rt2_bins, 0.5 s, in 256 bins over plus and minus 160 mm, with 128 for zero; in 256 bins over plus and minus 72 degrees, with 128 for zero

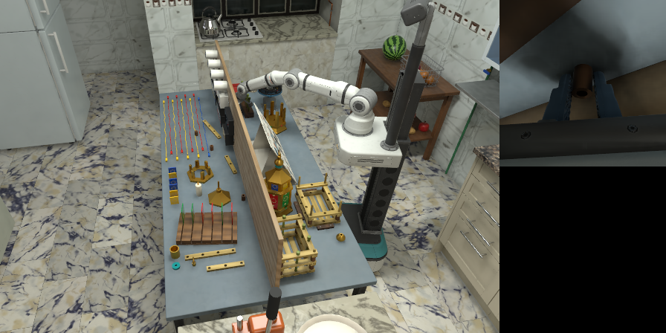R 785 -417 20, 39 -20 -90, 29 95 -8, 23. Base. Camera 521 1750 1369, 5 -77 -64, -100 -7 0

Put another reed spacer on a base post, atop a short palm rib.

0 128 128 142 128 128 128 233 128 128 128
